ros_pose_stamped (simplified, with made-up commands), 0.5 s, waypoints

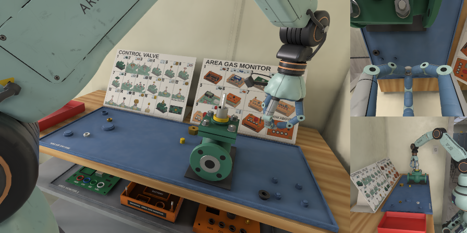R 454 -340 1006, 1 0 -100, 87 -50 1, 14, tips 0 -16 133, 13 7 133, -13 7 133. Base. Camera -106 -242 1238, 86 30 -41, 36 -93 6
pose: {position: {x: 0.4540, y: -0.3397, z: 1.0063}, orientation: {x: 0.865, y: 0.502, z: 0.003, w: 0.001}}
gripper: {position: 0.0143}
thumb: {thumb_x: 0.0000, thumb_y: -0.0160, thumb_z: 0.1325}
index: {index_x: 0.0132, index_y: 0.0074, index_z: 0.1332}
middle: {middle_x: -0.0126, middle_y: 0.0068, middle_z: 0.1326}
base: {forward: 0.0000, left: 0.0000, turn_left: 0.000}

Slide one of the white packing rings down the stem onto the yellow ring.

pose: {position: {x: 0.4115, y: -0.1997, z: 1.1240}, orientation: {x: 0.865, y: 0.502, z: 0.001, w: -0.004}}
gripper: {position: 0.0000}
thumb: {thumb_x: 0.0000, thumb_y: -0.0125, thumb_z: 0.1302}
index: {index_x: 0.0071, index_y: 0.0039, index_z: 0.1289}
middle: {middle_x: -0.0067, middle_y: 0.0041, middle_z: 0.1285}
